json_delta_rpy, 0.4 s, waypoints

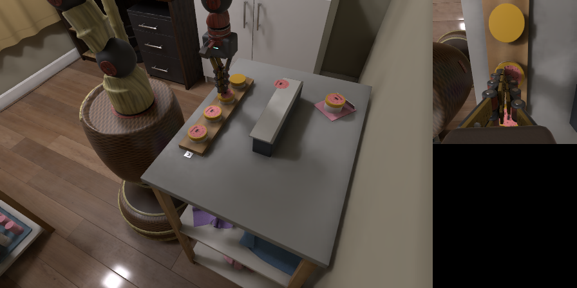R 388 -34 75, 1 0 -100, 93 -38 1, 0. Base. Camera 476 -729 601, -12 64 -76, 99 10 -7

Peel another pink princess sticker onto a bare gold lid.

{"arm": {"position": {"x": -0.2, "y": -0.5, "z": -2.9}, "rotation": {"roll": -0.1, "pitch": -0.1, "yaw": 0.0}}, "base": {"forward": 0.2, "left": 0.1, "turn_left": 0.0}}
